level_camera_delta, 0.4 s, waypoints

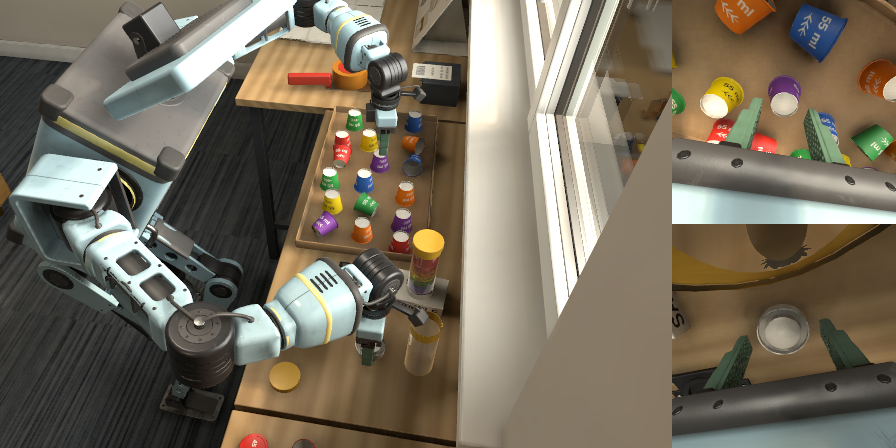R 67 972 596, 0 100 1, -18 1 -98, 78. L 117 919 1137, 0 100 0, 3 0 -100, 49. Base. Camera 1002, 0 73 68, 100 0 0

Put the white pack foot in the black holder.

R501510500500500500500 L500500500 B500500500
